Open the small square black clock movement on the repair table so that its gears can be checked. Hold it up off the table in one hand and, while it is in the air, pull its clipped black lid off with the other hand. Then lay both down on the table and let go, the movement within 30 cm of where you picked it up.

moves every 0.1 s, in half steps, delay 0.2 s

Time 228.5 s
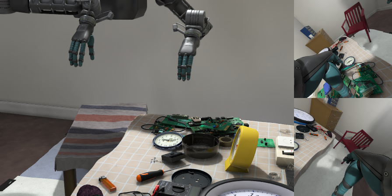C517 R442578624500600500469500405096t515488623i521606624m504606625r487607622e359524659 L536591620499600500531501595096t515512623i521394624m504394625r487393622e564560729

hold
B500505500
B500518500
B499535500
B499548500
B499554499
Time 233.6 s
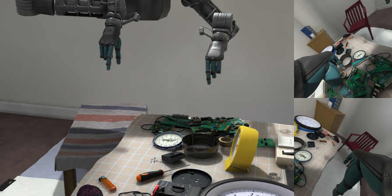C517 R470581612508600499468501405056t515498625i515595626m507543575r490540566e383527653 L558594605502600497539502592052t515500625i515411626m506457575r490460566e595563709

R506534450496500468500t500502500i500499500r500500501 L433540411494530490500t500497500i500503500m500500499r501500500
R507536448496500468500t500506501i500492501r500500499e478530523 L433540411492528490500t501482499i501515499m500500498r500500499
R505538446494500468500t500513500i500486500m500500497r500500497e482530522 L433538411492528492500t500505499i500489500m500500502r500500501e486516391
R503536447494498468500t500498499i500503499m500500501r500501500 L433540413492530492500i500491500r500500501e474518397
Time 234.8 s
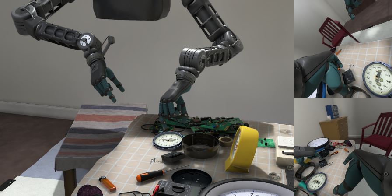C517 R474602580566575490475509404053t515500624i515594626m507543575r490540566e378548664 L521619552515596478583500556045t515494624i515412626m506457575r490460566e580572651

R504522466497500481500 L493548469
R503514478497502487500 L497532481
L498516491
R500502498
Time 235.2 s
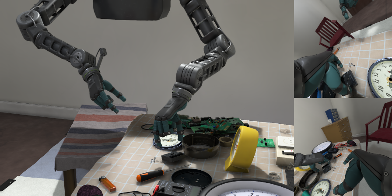C517 R476607572577563490478511403053t515500624i515594626m507543575r490540566e383552664 L519630545514596478584500554045t515494624i515412626m506457575r490460566e573573646

hold
hold
L505512497
L510524494
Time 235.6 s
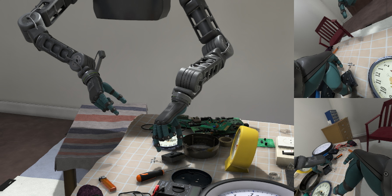C517 R476608572578562489477511403053t515500624i515594626m507543575r490540566e383552664 L518631544514596478584500554045t515494624i515412626m506457575r490460566e572574646

L508534492
L506534491
L504532493
L505526495
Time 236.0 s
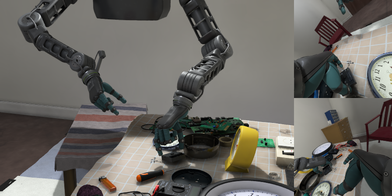C517 R476608572578562489477511403053t515500624i515594626m507543575r490540566e383552664 L520636543514596478584500554045t515494624i515412626m506457575r490460566e570574645

R500500500 L503516497
hold
hold
hold
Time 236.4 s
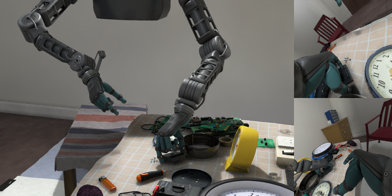C517 R476608572578562489477511403053t515500624i515594626m507543575r490540566e383552664 L521640542514596477584500554045t515494624i515412626m506457575r490460566e569574644

Lt500494500i500504500
hold
Lt500494500
Lt500495500i500504500
Lt500495500i500505500
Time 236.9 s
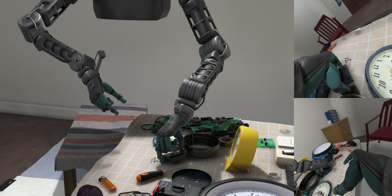C517 R476608572578562489477511403053t515500624i515594626m507543575r490540566e383552664 L521640541515596477584500554040t515490624i515414625m506457575r490460566e569574644

hold
Lt501496500i501505500
Li501505500
Lt501500500i501501500
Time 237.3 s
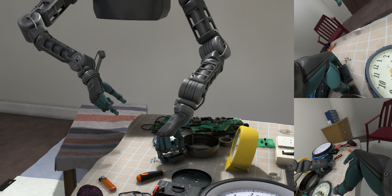C517 R476608572578562489477511403053t515500624i515594626m507543575r490540566e383552664 L521640541515596477584500555035t515487624i515418625m506457575r490460566e569574644

Lt501496500i501505500m500500499r500500499
L500502502t501491499i501509499m500500497r500500497
Lt501489499i501511499
Lm500500497r500500497
Lt501488499i501512499m500500497r500500497
Lm500500497
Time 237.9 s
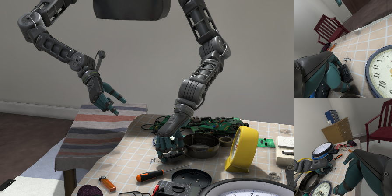C517 R476608572578562489477511403053t515500624i515594626m507543575r490540566e383552664 L521640542515596477584500555033t515486624i515419625m506457572r490460563e569574644

Lm500500497r500500497
L500498500
L500494500i501512499m500500497r500499497
L500480502
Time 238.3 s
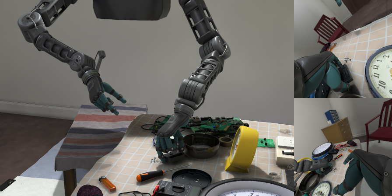C517 R476608572578562489477511403053t515500624i515594626m507543575r490540566e383552664 L521640542515596478584500555033t515486624i515420625m506457568r490460559e569574644

L500464502500502502500t501488499m500500497r500499498
L499456506500506506500
L495456513503514513500m500499498r500499499
L491460520506520518500
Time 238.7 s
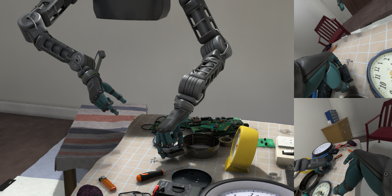C517 R476608572578562489477511403053t515500624i515594626m507543575r490540566e383552664 L520634542513597478585501553033t515486624i515420625m506457565r490459557e572573645

L489464526509526523500
L488468530510528525500m500499499r500499499
L488470530510530527500
R504500499500500498500 L488470530510530527500
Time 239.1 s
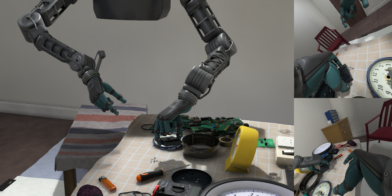C517 R476608572578562489477511403053t515500624i515594626m507543575r490540566e383552664 L518627548495598482591512539033t515486624i515420625m506455564r490458556e576571645

R509498498499500496500 L486468530508528527500
R517496496498500491500 L486468530510528527500
R526496494497502487500 L486470530510528527500
R534494494498504483500 L486470530510530527500
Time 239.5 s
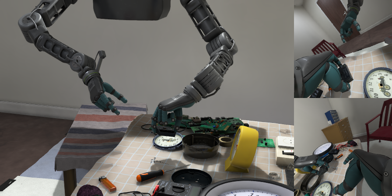C517 R478607571580559488478511403053t515500624i515594626m507543575r490540566e384553664 L514621554474596491594527522034t515486624i515420625m506455563r490457556e576571645

R539492493499504481500 L487470528508530527500
R541490492497504479500 L487470528508528527500
R539492491497504479500 L486472530510528525500
R539492493497504481500 L486470530510528525500
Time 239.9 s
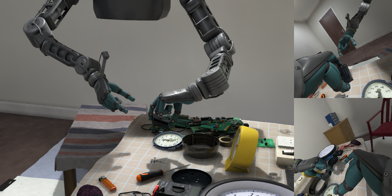C517 R485606570586548486477512404053t515500624i515594626m507543575r490540566e390559666 L511614560456590504590544505034t515486624i515420625m506455563r490457556e573571642

R535494492496504483500 L485472527508528525500
R527494492498504485500 L488476522507524522500
R519496497499502489500 L492484517506518516500
R511498499500502494500 L496490509504510509500
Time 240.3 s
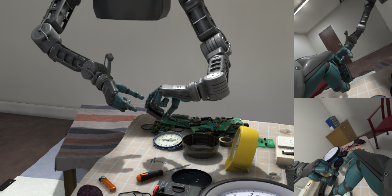C517 R493604568591537483476513404053t515500624i515594626m507543575r490540566e397565668 L508608566444581518581558492034t515486624i515420625m506455563r490457556e568571638

L497496503
hold
hold
R513504497498498501500t500506500i500496500
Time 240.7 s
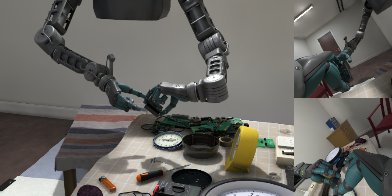C517 R494604568592534482476514404053t515500624i515594626m507543575r490540566e399566668 L507607568441578522578562489034t515486624i515420625m506455563r490457556e567570637

R526508494
R537512493498498501500t500506500i500496500
R539512493498498501500t500506500i500496500
R532512494t500505500i500496500
R524510496t500505500i500496500
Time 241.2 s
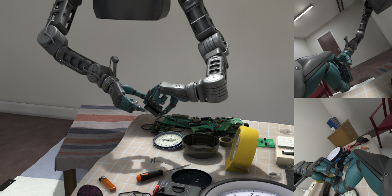C517 R499605567592535482477512403045t515506624i515589626m507543575r490540566e405567667 L507607568441578522578562489034t515486624i515420625m506455563r490457556e567570637

R513506497t500505500i500496500
Ri500496500
Rt500499500i500495500
Ri500495500
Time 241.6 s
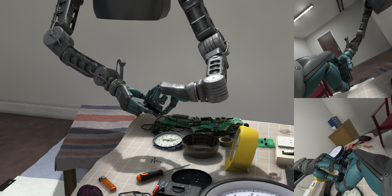C517 R504607566592535483478512403037t515511624i515584626m507543575r490540566e409567666 L507607568441578522578562489034t515486624i515420625m506455563r490457556e567570637

R498500500i500495500
Ri500495500
Rt500507500i500494499m500500499
Rt501521498i502482497m500500497r500500498 L500500500
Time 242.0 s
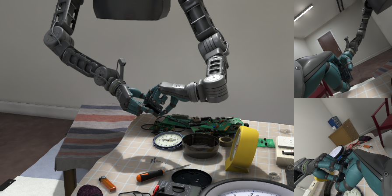C517 R504607566592535483477512403036t515510624i515579626m507543575r490540566e409567666 L507607568441578522578562489034t515486624i515420625m506455563r490457556e567570637

Rt502533494i503470492r500500497
Rt502535492i504467491m500500497
Rt502536491i504465489m500500497r500500497
Rm500500497r500500497
Rm500500497
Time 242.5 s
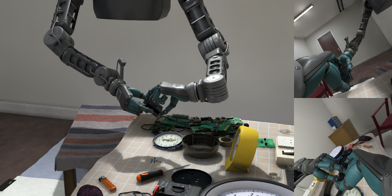C517 R504607566592535483477512403032t515513624i515577625m507543571r490540563e409567666 L507607568441578522578562489034t515486624i515420625m506455563r490457556e567570637

Rm500500497r500500497 L502498499
R500500500498498500500 L505494497
R500500500496496501500m500500497r500501497 L509486496
R498502500494496500500 L514480493
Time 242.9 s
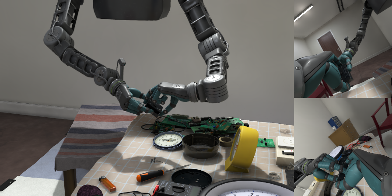C517 R504607566592535483478512403032t515513625i513577625m507544568r490540559e409567666 L507607568441578522578562489034t515486624i515420625m506455563r490457556e567570637

R496504499493494502500m500500497r500501498 L518478492
R494508500491494502500 L519476490
R492510500491492504500t496535491m500501498r500501499 L519472490
R489512501491492504500t493535490 L521470489t499489498
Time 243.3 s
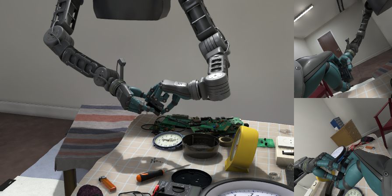C517 R505605566593534485482507402032t520513625i513577625m507544565r490541557e409565664 L509605567442578522578562489033t516485625i515419626m506455563r490457556e568569636

R494504499489492501500 L520474493t501486498i501512498
R500500498490492500500 L516480494t501491499i501508499
R500500500494494500500t504535491r500501500 L514482495t500502501i499500501m500502511r500503510
Lt500502502i499499502
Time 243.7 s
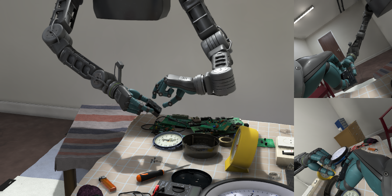C517 R504607566593534487486500401033t511513624i513577625m507545563r490542556e408564663 L513599565441578522578562489015t515473623i516433624m506455563r490457556e570568636

Lt499501501i499500501r500502509
L500500500t500497500i500504500
Lt500495500i500505500
Lt500496500i500504500
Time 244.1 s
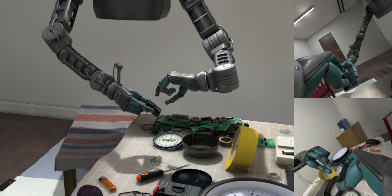C517 R503607566593534488489498401033t512513624i513577625m507545563r490543556e408563662 L514597565441578522578562489013t515473624i515434625m506457573r490460566e570567635

L500500500t500496500i500504500
Lt499496500i500505500
Li500505500
Lt500496500i501505500
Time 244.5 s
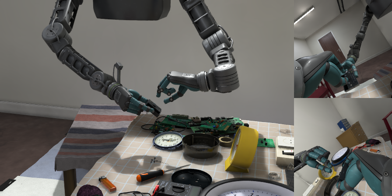C517 R504607566593534488488498401033t512513624i513577625m507545563r490543556e408563662 L514597565441578522578562489006t515468624i516439625m506457574r490460566e570567635

Rt506536491 Lt500496500i500505500
Lt500496500i500505500
Lt500496500i501505500
Lt500504500i500499500
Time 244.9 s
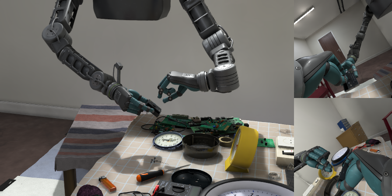C517 R504607566593534488488498401033t513513624i513577625m507545563r490543556e408563662 L514597565441578522578562489000t515464624i516445626m506457574r490460566e570567635

L498502500t500517500i499481499
L498502501t500529500i498470499
R500500500502502499500 L495504503500498500500t500526500i499471499
R500500500504504499500 L495506503i499481499
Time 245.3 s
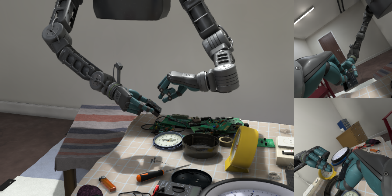C517 R504607566593534488488498401033t514513624i513577625m507545563r490543556e408563662 L514598565441578522578562489009t515471625i516439627m506457574r490460566e570567635

R500500500506504500500 L495508505498498500500
R500498500506504500500 L493508504i500497500
R498498500506506500500 L493508504t500501500
R500500502508508500500 L493506502500498502500
